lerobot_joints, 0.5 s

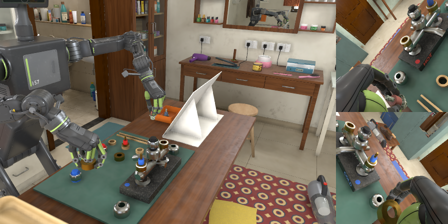R joints 72 55 -64 92 78 -63 3, 566 -254 189, 1 1 -100, 86 52 1, 36, tips 14 21 124, 24 73 126, 7 72 125, -10 43 56, -22 42 51. L joints 103 60 -111 112 69 -49 41, 505 223 166, 0 0 -100, -93 36 0, 12, tips 15 -33 124, 24 -60 125, 6 -60 125, -10 -42 56, -22 -41 51. Torso joints 446. Base. Camera 1076 -746 652, -42 82 -40, 88 47 3
{"right_j1.pos": 72.2, "right_j2.pos": 54.9, "right_j3.pos": -64.5, "right_j4.pos": 92.4, "right_j5.pos": 78.0, "right_j6.pos": -63.4, "right_j7.pos": 3.4, "right_grip.pos": 38, "right_thumb_x.pos": 14.3, "right_thumb_y.pos": 20.9, "right_thumb_z.pos": 124.2, "right_index_x.pos": 24.0, "right_index_y.pos": 72.8, "right_index_z.pos": 125.6, "right_middle_x.pos": 6.6, "right_middle_y.pos": 71.9, "right_middle_z.pos": 125.3, "right_ring_x.pos": -10.1, "right_ring_y.pos": 42.8, "right_ring_z.pos": 55.7, "right_little_x.pos": -21.9, "right_little_y.pos": 42.0, "right_little_z.pos": 51.1, "left_j1.pos": 103.2, "left_j2.pos": 59.9, "left_j3.pos": -110.6, "left_j4.pos": 112.1, "left_j5.pos": 69.0, "left_j6.pos": -48.5, "left_j7.pos": 41.0, "left_grip.pos": 13, "left_thumb_x.pos": 14.8, "left_thumb_y.pos": -32.7, "left_thumb_z.pos": 123.9, "left_index_x.pos": 23.6, "left_index_y.pos": -60.5, "left_index_z.pos": 124.9, "left_middle_x.pos": 5.9, "left_middle_y.pos": -59.6, "left_middle_z.pos": 124.8, "left_ring_x.pos": -10.3, "left_ring_y.pos": -41.9, "left_ring_z.pos": 56.2, "left_little_x.pos": -21.9, "left_little_y.pos": -41.5, "left_little_z.pos": 51.0, "t1.pos": 445.9, "forward.pos": 0.0, "left.pos": 0.0, "turn_left.pos": 0.0}

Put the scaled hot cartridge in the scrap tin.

{"right_j1.pos": 72.3, "right_j2.pos": 54.8, "right_j3.pos": -64.5, "right_j4.pos": 92.3, "right_j5.pos": 78.0, "right_j6.pos": -63.5, "right_j7.pos": 3.4, "right_grip.pos": 22, "right_thumb_x.pos": 16.7, "right_thumb_y.pos": 46.8, "right_thumb_z.pos": 117.2, "right_index_x.pos": 22.5, "right_index_y.pos": 58.9, "right_index_z.pos": 122.5, "right_middle_x.pos": 6.2, "right_middle_y.pos": 59.9, "right_middle_z.pos": 121.4, "right_ring_x.pos": -10.6, "right_ring_y.pos": 42.4, "right_ring_z.pos": 55.9, "right_little_x.pos": -21.6, "right_little_y.pos": 42.0, "right_little_z.pos": 51.1, "left_j1.pos": 102.9, "left_j2.pos": 80.6, "left_j3.pos": -111.9, "left_j4.pos": 119.1, "left_j5.pos": 68.5, "left_j6.pos": -48.0, "left_j7.pos": 32.7, "left_grip.pos": 0, "left_thumb_x.pos": 15.8, "left_thumb_y.pos": -45.7, "left_thumb_z.pos": 119.9, "left_index_x.pos": 22.7, "left_index_y.pos": -53.5, "left_index_z.pos": 122.9, "left_middle_x.pos": 5.9, "left_middle_y.pos": -53.6, "left_middle_z.pos": 121.8, "left_ring_x.pos": -10.1, "left_ring_y.pos": -43.3, "left_ring_z.pos": 55.7, "left_little_x.pos": -21.5, "left_little_y.pos": -41.5, "left_little_z.pos": 50.6, "t1.pos": 445.4, "forward.pos": 0.0, "left.pos": 0.0, "turn_left.pos": 0.0}
